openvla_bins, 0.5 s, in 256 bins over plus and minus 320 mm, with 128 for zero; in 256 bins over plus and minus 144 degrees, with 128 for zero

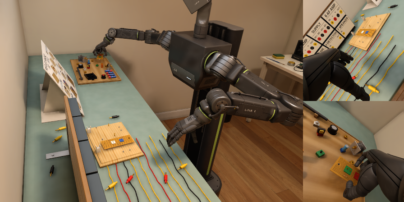R -376 -325 1836, -7 87 48, -100 -4 -9, 25, tips 13 14 91, 14 65 92, 5 38 53, -8 35 47, -18 35 43. L 113 146 920, -7 87 48, 99 2 12, 81, tips 13 10 103, 18 -89 104, 3 -90 105, -11 -90 102, -24 -88 86. Base. Camera 679, 8 -87 -48

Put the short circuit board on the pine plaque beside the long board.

141 154 81 127 125 126 30 128 128 128 128 128 128 128 128 128 128 128 128 128 128 128 128 128 128 128 128 128 255 128 128 128 128 128 128 128 128 128 128 128 128 128 128 128 128 128 128
